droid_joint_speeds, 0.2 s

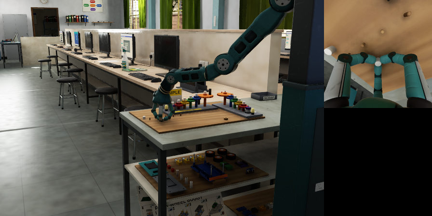R joints -40 35 47 -11 -42 -163, 509 336 782, 0 0 -100, -88 -47 0, 11, tips 0 -14 137, 12 7 137, -12 7 137. Torso joints 714. Base. Camera -960 968 1241, 89 -38 -24, -40 -92 0

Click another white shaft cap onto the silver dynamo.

[0.04, -0.22, 0.80, 0.02, -0.58, -0.02, 1.00, 0.000, 0.034, -0.025, -0.043, -0.024, -0.037, 0.043, -0.024, -0.038, 0.000, 0.000, 0.000, 0.00]
